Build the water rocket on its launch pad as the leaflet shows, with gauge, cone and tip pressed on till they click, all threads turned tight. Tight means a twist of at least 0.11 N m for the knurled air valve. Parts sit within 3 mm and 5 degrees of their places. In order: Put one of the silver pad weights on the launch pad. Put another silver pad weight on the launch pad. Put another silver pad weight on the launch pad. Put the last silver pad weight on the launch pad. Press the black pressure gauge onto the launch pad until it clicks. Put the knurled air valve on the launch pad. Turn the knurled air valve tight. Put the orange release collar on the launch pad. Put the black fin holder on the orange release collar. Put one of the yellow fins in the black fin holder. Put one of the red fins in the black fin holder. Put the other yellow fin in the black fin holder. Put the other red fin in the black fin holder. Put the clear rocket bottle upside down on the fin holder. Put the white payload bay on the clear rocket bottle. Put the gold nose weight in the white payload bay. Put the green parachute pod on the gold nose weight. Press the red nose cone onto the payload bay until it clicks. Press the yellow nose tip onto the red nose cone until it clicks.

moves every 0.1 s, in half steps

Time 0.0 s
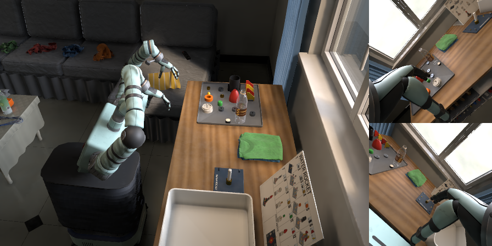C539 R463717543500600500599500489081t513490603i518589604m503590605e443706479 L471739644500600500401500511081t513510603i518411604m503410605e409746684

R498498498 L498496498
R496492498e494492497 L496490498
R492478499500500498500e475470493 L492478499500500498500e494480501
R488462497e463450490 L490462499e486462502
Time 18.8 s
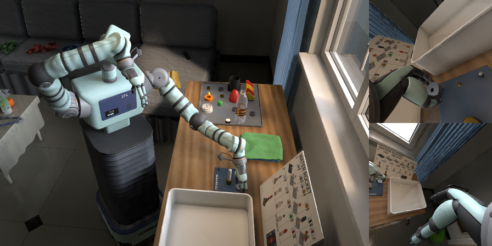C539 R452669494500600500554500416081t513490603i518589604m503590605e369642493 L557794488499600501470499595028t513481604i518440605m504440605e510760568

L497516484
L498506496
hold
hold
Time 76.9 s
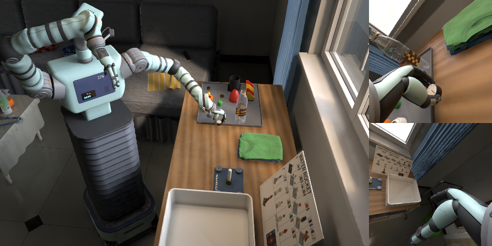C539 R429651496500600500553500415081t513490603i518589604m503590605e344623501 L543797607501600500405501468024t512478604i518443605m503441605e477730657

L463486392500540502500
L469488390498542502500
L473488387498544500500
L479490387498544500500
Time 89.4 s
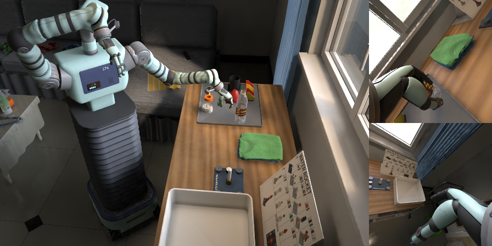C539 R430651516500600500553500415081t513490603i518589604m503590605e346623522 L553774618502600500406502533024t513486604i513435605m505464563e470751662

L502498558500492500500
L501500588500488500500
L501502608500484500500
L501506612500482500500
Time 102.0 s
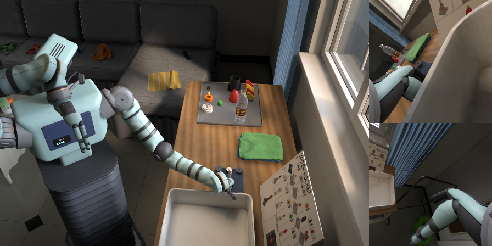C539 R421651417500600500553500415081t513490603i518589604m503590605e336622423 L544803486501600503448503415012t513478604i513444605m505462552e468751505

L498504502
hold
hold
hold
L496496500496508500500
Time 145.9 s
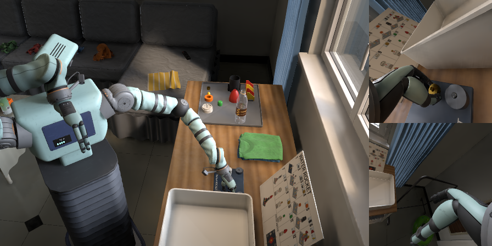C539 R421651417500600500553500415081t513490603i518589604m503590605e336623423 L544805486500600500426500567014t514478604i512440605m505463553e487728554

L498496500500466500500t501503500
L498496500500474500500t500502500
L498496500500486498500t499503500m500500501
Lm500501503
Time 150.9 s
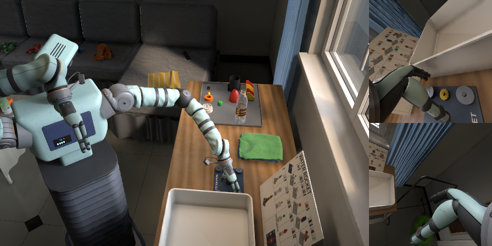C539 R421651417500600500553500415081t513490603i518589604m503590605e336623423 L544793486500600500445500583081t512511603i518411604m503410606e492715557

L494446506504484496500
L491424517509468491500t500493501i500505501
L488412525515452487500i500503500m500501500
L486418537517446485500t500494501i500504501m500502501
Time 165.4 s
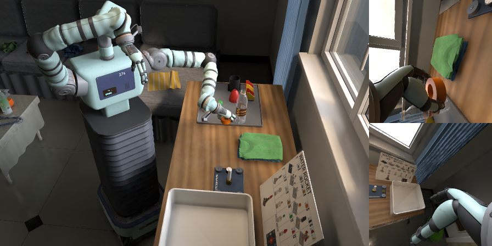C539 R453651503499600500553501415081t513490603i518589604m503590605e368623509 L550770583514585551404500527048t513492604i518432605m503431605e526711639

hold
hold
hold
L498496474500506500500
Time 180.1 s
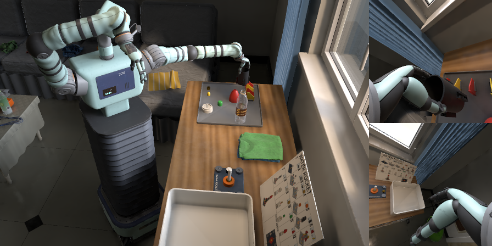C539 R452651504500600500553500415081t513490603i518589604m503590605e367623509 L593764704500600500423500436064t513499605i518423606m503422606e502716672

L543418419500518500500
L535422410500520500500
L528430404500522500500
L524438396498524500500
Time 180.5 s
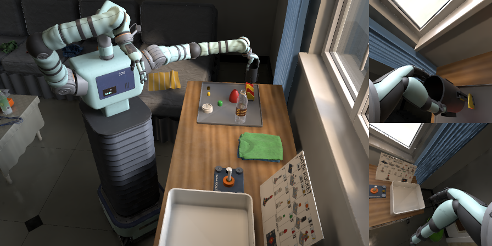C539 R452651504500600500553500415081t513490603i518589604m503590605e367623509 L601749683500600501414500449064t513499605i518423606m503422606e506711670

L517446391498526500500e515482489
L511450387500526500500
L505456387500528500500
L503460384498530500500
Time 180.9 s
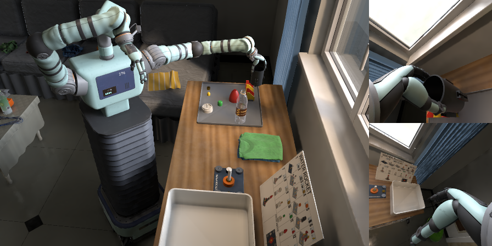C539 R452651504500600500553500415081t513490603i518589604m503590605e367623509 L604739658500600501405500468064t513499605i518423606m503422606e509707668

L501464382496530500500
L497468382498528500500
L493472380498530500500
L489476380498530500500
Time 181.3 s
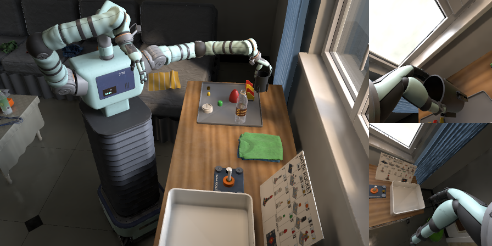C539 R452651504500600500553500415081t513490603i518589604m503590605e367623509 L603733632500600501401500490064t513499605i518423606m503422606e514705663

L487478381498530500500
L485480379498530500500
L483484379498530500500
L479486379498532500500
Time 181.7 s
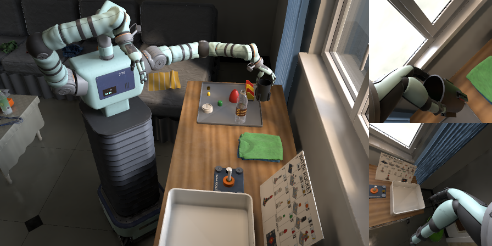C539 R452651504500600500553500415081t513490603i518589604m503590605e367623509 L600730605500600502401500512064t513499605i518423606m503422606e520701655

L477488379496532500500
L475492379496530500500
L473494379498530500500
L469496380498532500500
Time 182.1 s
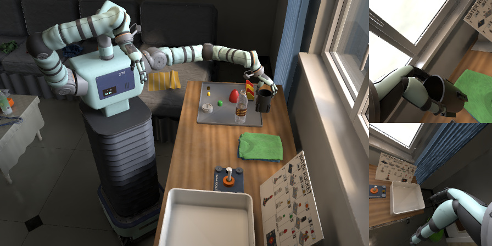C539 R452651504500600500553500415081t513490603i518589604m503590605e367623509 L595729578500600502406500535064t513499605i518423606m503422606e526700644

L467500380498532500500
L465504380498532500500
L459506380496530500500
L455508383496530500500
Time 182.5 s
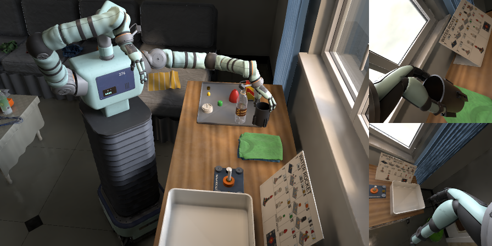C539 R452651504500600500553500415081t513490603i518589604m503590605e367623509 L588731552500600501417499555064t513499605i518423606m503422606e530705628

L453512385498530500500
L449516387498530500500
L443522389498530500500
L439526394498528500500
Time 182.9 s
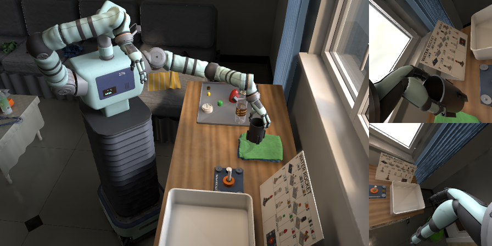C539 R452651504500600500553500415081t513490603i518589604m503590605e367623509 L577736528500600501431499573064t513499605i518423606m503422606e531711611

L434532402498526498500
L426538410498526498500
L419546423498524500500
L414550435498520500500
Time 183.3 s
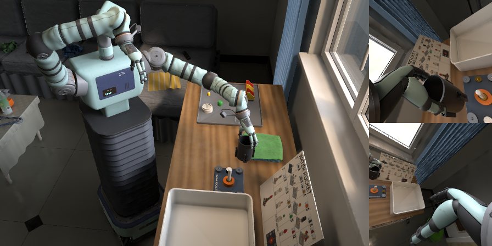C539 R452651504500600500553500415081t513490603i518589604m503590605e367622509 L561746509501600500446500584064t513499605i518423606m503422606e527718598

L417552459498514500500
L427550480500508500500e480542493
L447540493
L470526500
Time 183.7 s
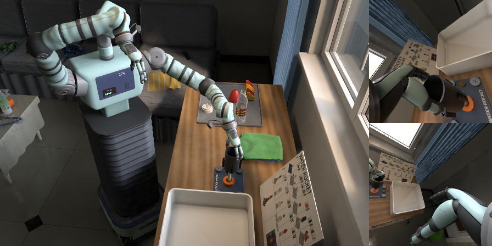C539 R452651504500600500553500415081t513490603i518589604m503590605e368623509 L547756504501600500450500587064t513499605i518423606m503422606e523726596

L486512501
L494500500
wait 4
L498496502
hold
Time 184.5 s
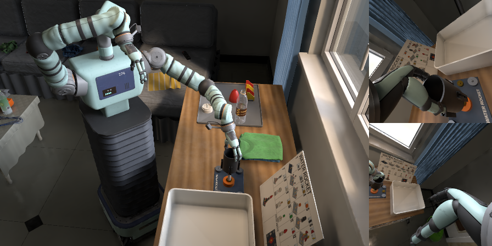C539 R452651504500600500553500415081t513490603i518589604m503590605e368623509 L546758504500600500450500587064t513499605i518423606m503422606e523727596

L496496502
hold
hold
L498506500
L498520500498500498500
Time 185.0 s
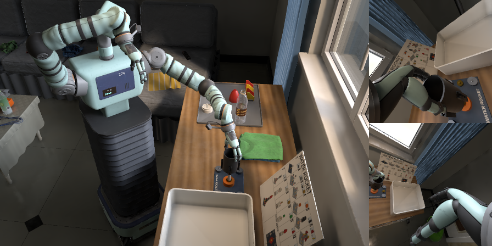C539 R452651504500600500553500415081t513490603i518589604m503590605e368623509 L546759505501600500450500587064t513499605i518423606m503422606e522727597

L496540500
L496554502
L498554502
L498548500
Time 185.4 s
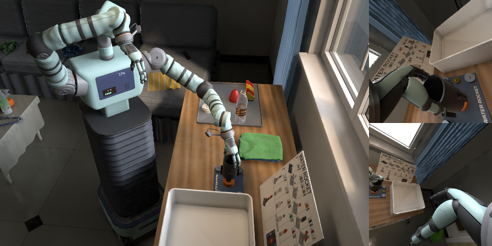C539 R452651504500600500553500415081t513490603i518589604m503590605e368623509 L546770505501600500450501587064t513499605i518423606m503422606e520732597

L496532500
L496518502
L496508502
hold
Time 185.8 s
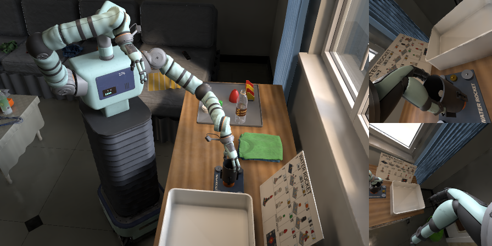C539 R452651504500600500553500415081t513490603i518589604m503590605e368623509 L546776505501600500450501587064t513499605i518423606m503422606e518734597

hold
hold
L496496500
L496500500
L496502500
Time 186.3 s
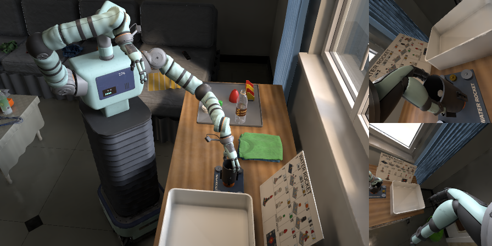C539 R452651504500600500553500415081t513490603i518589604m503590605e368623509 L546777505501600499450501587064t513499605i518423606m503422606e518735597

L498502500
L500502500
L500500500t500480500i499513500m501504500
L498500500
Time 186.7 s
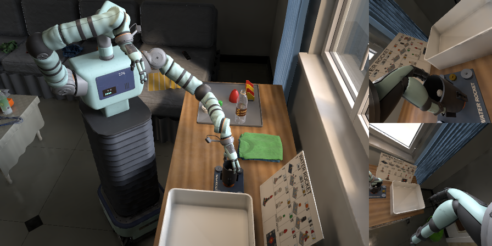C539 R452651504500600500553500415081t513490603i518589604m503590605e368623509 L547778504501600500450501587064t512499605i518423606m503422606e518735597

L496500500
L496502502
L498502502
hold
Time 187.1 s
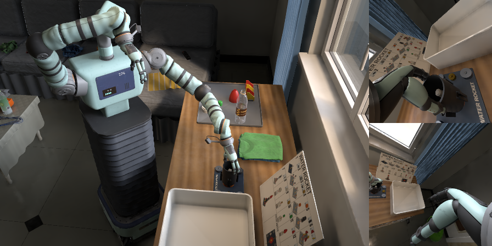C539 R452651504500600500553500415081t513490603i518589604m503590605e368623509 L546779504501600499450501587064t512498605i518422606m504422606e518735597

hold
Lt501485500i499510501m500503500
Lt500495500i500503500m500501500
L498494500t500501500i500499500m500499500
Lt500501500i500499500m500499500
L496492500t500502500i500498500m500498500
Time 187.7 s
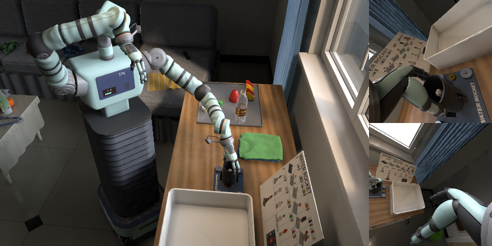C539 R452651504500600500553500415081t513490603i518589604m503590605e368623509 L546779504501600500450501587068t512501605i518420606m503420606e518735597

L496488502t500502500i500498500m500497500
L498476502t500505500i500495500m500494500
L498466500t501505500i500495500
L496474500t501504500i500496500m500496500
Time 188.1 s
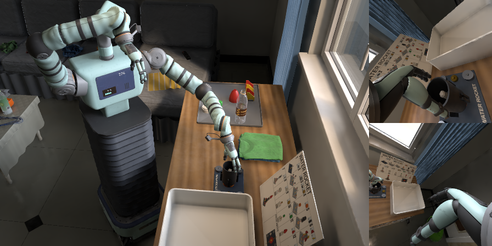C539 R452651504500600500553500415081t513490603i518589604m503590605e368623509 L547775504501600499450501587078t512505605i518415605m503415606e519734597

Lt501502500
hold
Lt500501500
L500492500t500497501i500500499m500502500
L512474501500498500500t500492500i500506499m500507499
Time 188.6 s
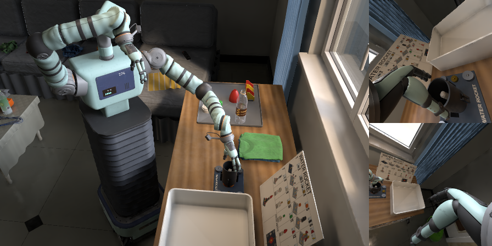C539 R452651504500600500553500415081t513490603i518589604m503590605e368623509 L547773504501600499450501587080t513507604i518416606m503414606e519733597

L527454508500494500500t500488500i500509499m500511499
L546436527498484502500i500508499m500511500
L559426548496476504500t500491499i500509499m500512500
L562430570494468506500t500489500i500512500m500512500
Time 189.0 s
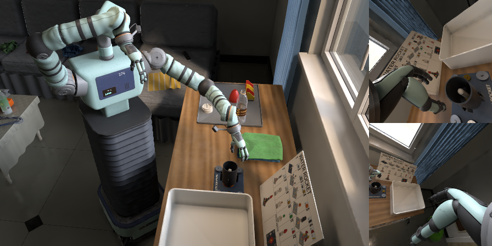C539 R452651504500600500553500415081t513490603i518589604m503590605e368623509 L557761510499600498441501580055t513494605i518426605m503427605e523728601

L561442586493462508500t500487500i500513500m500512500
L558454597492458506500t500488500i500512500m500512500
L552462601492456506500t500491500i500505500m500505500
L548468603492456506500t500497500i500505500m500505500
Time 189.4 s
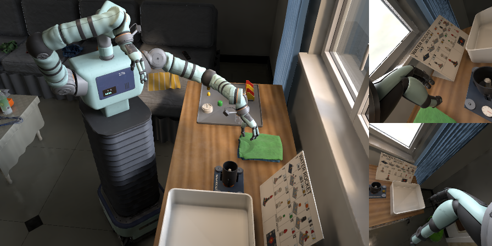C539 R452651504500600500553500415081t513490603i518589604m503590605e367623509 L570751530495599491419502558028t513481605i518441605m503441605e527722616

L547474605492454506500t500497500
L543480610490454505500t500496499i500504500
L541484612490454505500t500499500i500501500
L539486614490452505500
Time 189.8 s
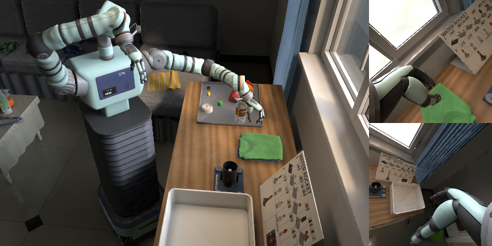C539 R452651504500600500553500415081t513490603i518589604m503590605e367623509 L580746554496598481404501527021t513477604i518444605m503443605e526717634

L539490616490452503500t500501500e480486567
L537494616490454501500e476494564
L533498614490454499500
L531502614490452499500
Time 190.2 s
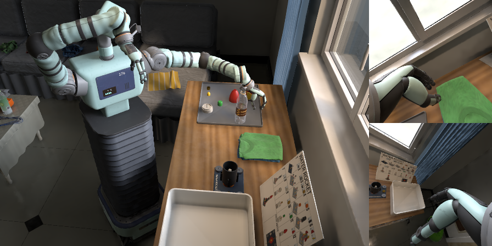C539 R452651504500600500553500415081t513490603i518589604m503590605e367623509 L589745579503596472400501492022t513478604i518443605m503443605e520715649

L531502616490452499500
L529506616492452496500
L527510617492452495500
L525514617490452495500
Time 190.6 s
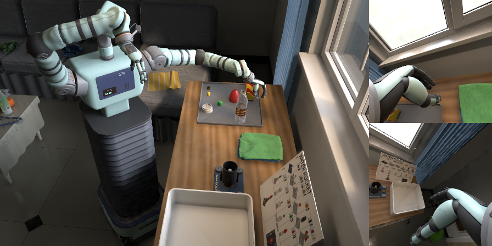C539 R452651504500600500553500415081t513490603i518589604m503590605e367623509 L597747604516593467410500457022t513478604i518443605m503443605e514716659

L523518617492452493500
L521522617494452492500
L519526617494454492500
L517530615493454490500
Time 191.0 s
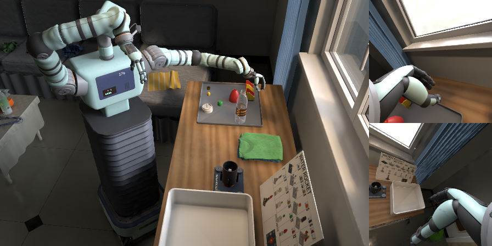C539 R452651504500600500553500415081t513490603i518589604m503590605e367623509 L603751629532590469430500429023t513478604i518443605m503443605e508720664

L513534613493454490500
L509540612495454490500
L507548610497456490500
L503556606497458490500e492520495
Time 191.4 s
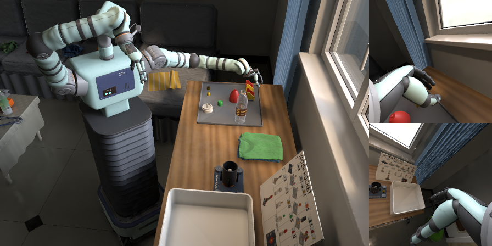C539 R452651504500600500553500415081t513490603i518589604m503590605e367623509 L607760654547586478457499409023t513478604i518443605m503443605e504725665

L496564602497460490500
L486574593500464492500
L479582579500470492500
L474584560502480494500
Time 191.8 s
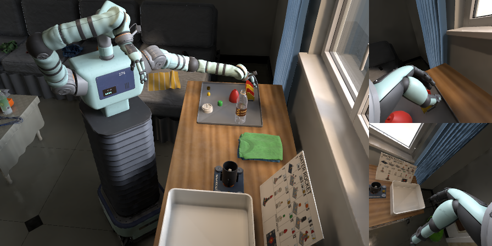C539 R452651504500600500553500415081t513490603i518589604m503590605e367623509 L606776674556582489483499402023t513478604i518443605m503443605e503730663

L470578540502488496500
L475560522502492498500
L483538509
L490518503
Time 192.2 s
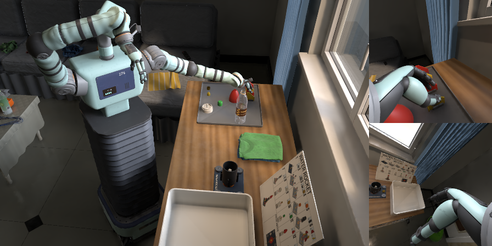C539 R452651504500600500553500415081t513490603i518589604m503590605e367623509 L602788680558581494489500401023t513478604i518443605m503443605e501735660

hold
hold
hold
L504510504500502500500
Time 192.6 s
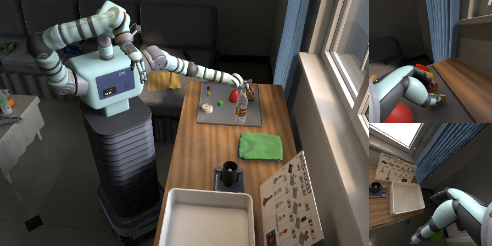C539 R452651504500600500553500415081t513490603i518589604m503590605e367623509 L601791680558581494489500401023t513478604i518443605m503443605e501736660

L508522505
L504528504
L500528502
L498520502
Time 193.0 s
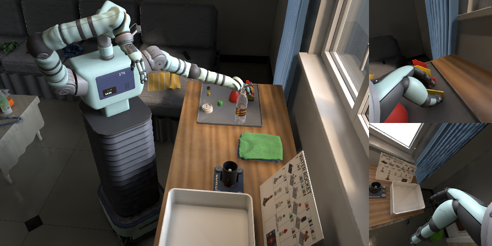C539 R452651504500600500553500415081t513490603i518589604m503590605e368623509 L603798681558581493488500401023t513478604i518443605m503443605e505737655

L496510500
hold
hold
hold
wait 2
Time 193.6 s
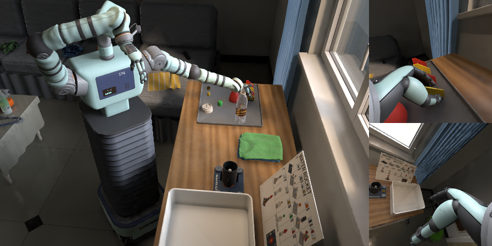C539 R452651504500600500553500415081t513490603i518589604m503590605e367623509 L603799681558581493488500401023t513478604i518443605m503443605e505737654

Lt501494500i500505500m500506500
Lt500493501i501505501m500505501
Lt500493500i501505500m500505500
Lt501491500i500505500m500506500
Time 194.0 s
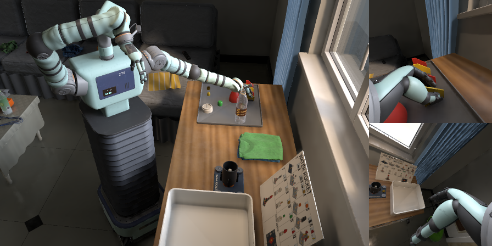C539 R452651504500600500553500415081t513490603i518589604m503590605e367623509 L603799681558581493488500401012t513473605i518448606m503448606e505737654

Lt501493499i499506499m500506499
Li499506499
Li500505499
Lt500498500i500505499
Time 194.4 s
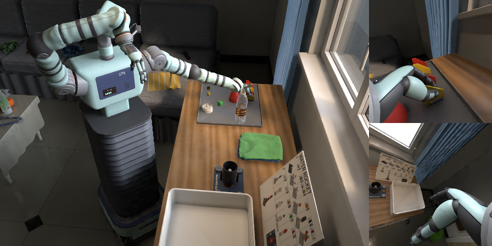C539 R452651504500600500553500415081t513490603i518589604m503590605e367623509 L603799681558581493488500401001t514467604i518454605m503453605e505737654

Lt499496499i500507498m500501500
Lt499495499i499509497
Lt499493497i499508496
Lt500491497i499507497
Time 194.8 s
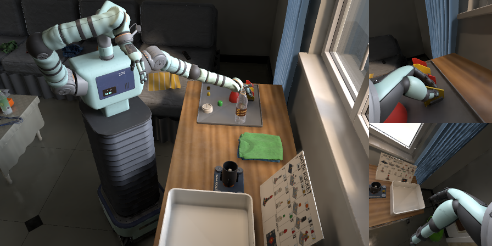C539 R452651504500600500553500415081t513490603i518589604m503590605e367623509 L603799681558581493488500401000t513468605i517457605m503454605e505737654

L498492500t500490496i500505498
L496472500498502500500
L492448498e478484541
L471430486500510500500
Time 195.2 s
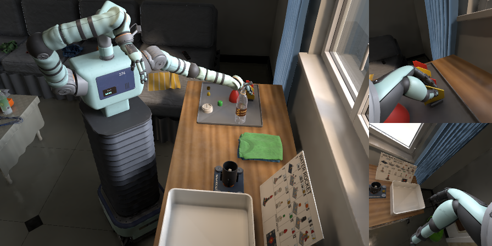C539 R453651504500600500553500415081t513490603i518589604m503590605e367623509 L602793681558581492487500401000t513466604i518456605m503453606e503735658

L446420471500522500500t499499500i499501499
L423432461500532500500t500498500m500503499
L411456451500536500500t500497500m501505498e404474574
L405480448500540500500t501494499i499503499m501505498e410474562
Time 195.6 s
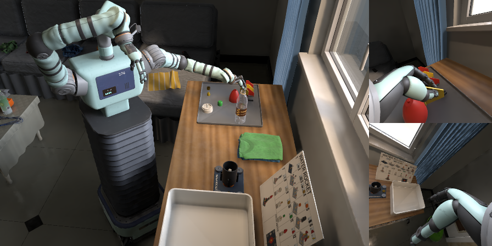C539 R452651504500600500553500415081t513490603i518589604m503590605e367623509 L590781674556581483470501405000t512467605i517455605m503454606e484731676

L402498446498542500500t501492498i500504498m501505498e413476549
L404516446498540500500t501491496i500506497e420482535
L411532449498538500500e429490522
L429550460498530500500e446506507
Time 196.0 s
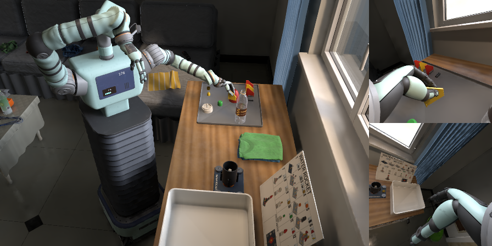C539 R452650504500600500553500415081t513490603i518589604m503590605e368623509 L567784660548581466441501419000t513467604i517455604m504456605e466728684

L450560473500522500500
L471550484
L486536493498504502500
L494526498
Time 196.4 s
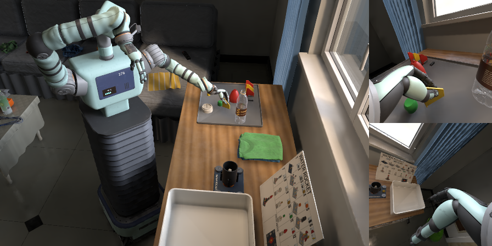C539 R452651504500600500553500415081t513490603i518589604m503590605e368623509 L559795656544581462433500425000t513467604i517456604m504456605e461733682

L498518500500502500500
L498510500
L498506500
hold
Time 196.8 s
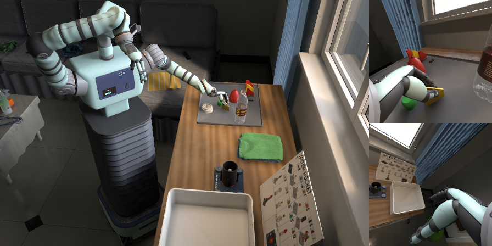C539 R452651504500600500553500415081t513490603i518589604m503590605e368623509 L559799656543581461433500426000t513467604i517456604m504456605e461735681

hold
L500496498509500509500
L502496498517500521500
L502494498522500525500e549472509
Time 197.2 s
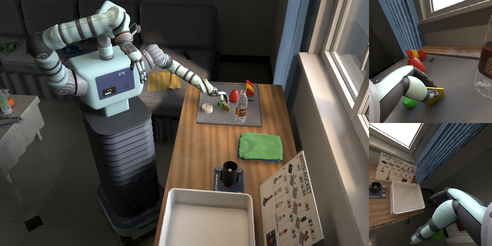C539 R452651504500600500553500415081t513490603i518589604m503590605e368623509 L560799656537587467433500426000t513467604i517456604m504456605e465733682

L500494496524500525500
L500494496524500525500t499497499i500503500m498498500
L502496496522500525500t499495499i500505499m498496500
L502496496522500525500t500494499m498496500e550486491
